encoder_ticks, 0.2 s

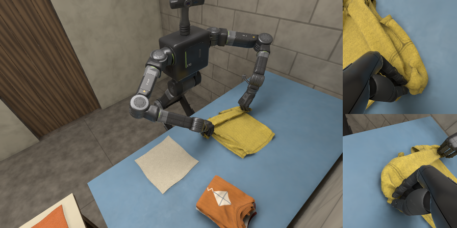R joints 70 56 -96 100 115 -54 -79, 358 -183 822, -2 4 -100, -28 96 5, 0, tips 15 38 125, 22 52 126, 3 49 127, -13 47 122, -28 49 110. L joints 81 44 -104 104 87 -62 -46, 392 178 835, 11 39 -92, 23 88 40, 0, tips 14 -37 126, 20 -50 125, 4 -50 125, -12 -47 121, -28 -49 109. Torso joints 323. Base. Camera 873 -732 1712, -61 39 -69, 61 79 -9
2840,2681,954,3183,3360,1432,1144,0,15,38,125,22,52,126,3,49,127,-13,47,122,-28,49,110,2972,2548,865,3230,3039,1345,1525,0,14,-37,126,20,-50,125,4,-50,125,-12,-47,121,-28,-49,109,323,0,0,2048

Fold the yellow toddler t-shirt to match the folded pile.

2843,2709,961,3211,3364,1443,1166,0,17,58,118,20,42,122,4,43,123,-13,47,122,-28,50,110,2967,2578,885,3238,3082,1355,1489,0,17,-59,118,19,-40,121,5,-46,123,-12,-47,121,-28,-49,109,323,0,0,2048
